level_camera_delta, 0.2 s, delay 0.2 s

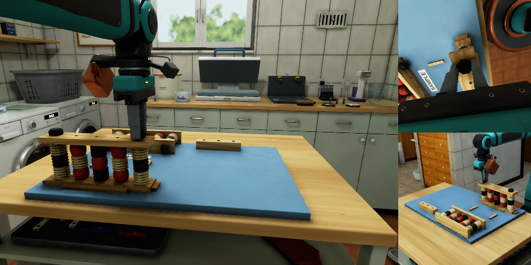R -133 144 537, 0 100 0, -17 0 -99, 26. Camera 1180, 0 26 96, 100 0 0

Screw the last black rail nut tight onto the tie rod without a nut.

R500500500500614500474
